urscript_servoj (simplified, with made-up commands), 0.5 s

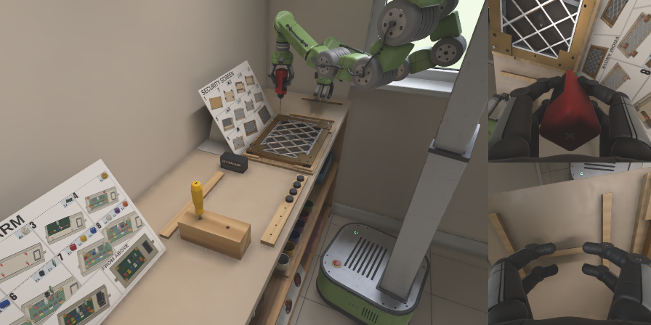R joints 0 -27 75 56 47 -130 -48, 461 -196 69, 0 0 -100, -10 100 0, 36, tips 18 -26 131, 18 26 131, -18 26 131, -18 -26 131. L joints -21 24 49 41 117 151 -16, 580 6 190, 0 0 -100, 90 44 0, 20, tips 19 18 145, 18 -18 144, -18 -17 145, -18 18 144. Torso joints 793. Base. Camera -119 1158 676, 52 -64 -56, -79 -61 -3
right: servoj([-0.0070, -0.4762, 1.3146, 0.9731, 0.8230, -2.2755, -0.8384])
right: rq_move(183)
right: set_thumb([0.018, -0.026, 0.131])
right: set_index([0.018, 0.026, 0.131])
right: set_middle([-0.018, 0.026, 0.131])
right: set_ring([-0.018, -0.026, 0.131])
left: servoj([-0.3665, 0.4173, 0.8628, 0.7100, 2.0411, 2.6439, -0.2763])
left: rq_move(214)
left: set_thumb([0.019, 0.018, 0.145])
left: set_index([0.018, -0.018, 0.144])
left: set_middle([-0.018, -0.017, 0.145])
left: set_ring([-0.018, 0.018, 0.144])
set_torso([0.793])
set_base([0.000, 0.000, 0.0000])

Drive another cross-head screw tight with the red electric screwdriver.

right: servoj([-0.0069, -0.4782, 1.3140, 0.9753, 0.8220, -2.2741, -0.8394])
right: set_thumb([0.018, -0.026, 0.132])
right: set_middle([-0.018, 0.026, 0.130])
left: servoj([-0.3668, 0.4270, 0.9325, 0.6522, 1.9930, 2.6986, -0.3246])
left: rq_move(245)
left: set_thumb([0.017, -0.004, 0.135])
left: set_index([0.022, 0.014, 0.128])
left: set_middle([-0.014, 0.015, 0.128])
left: set_ring([-0.014, -0.014, 0.127])
set_base([0.000, 0.000, 0.0001])
